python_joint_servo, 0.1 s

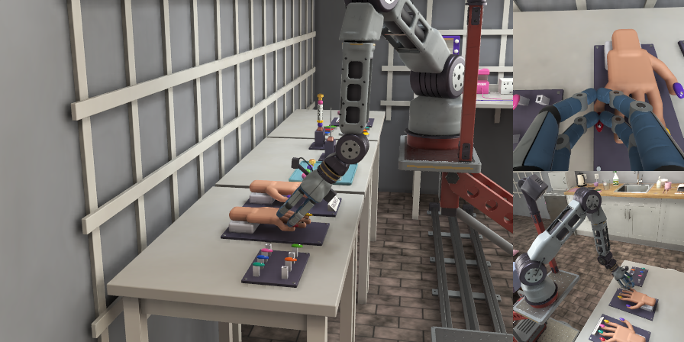R joints -60 51 126 63 -39 86, 608 359 72, 65 0 -76, 0 -100 0, 0, tips 18 -9 146, 18 4 146, -18 8 147, -18 -7 147. Torso joints 500. Camera 324 1876 606, 23 -94 -26, -97 -23 -2
arm.servo_j([-1.039, 0.890, 2.192, 1.100, -0.685, 1.493])
arm.gripper.move(0.000)
arm.move_thumb(0.018, -0.009, 0.146)
arm.move_index(0.018, 0.004, 0.146)
arm.move_middle(-0.018, 0.008, 0.147)
arm.move_ring(-0.018, -0.007, 0.147)
torso.move(0.500)

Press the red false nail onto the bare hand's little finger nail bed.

arm.servo_j([-1.037, 0.917, 2.185, 1.080, -0.691, 1.516])
arm.move_thumb(0.018, -0.007, 0.145)
arm.move_index(0.018, 0.001, 0.145)
arm.move_middle(-0.018, 0.000, 0.144)
arm.move_ring(-0.018, 0.000, 0.145)
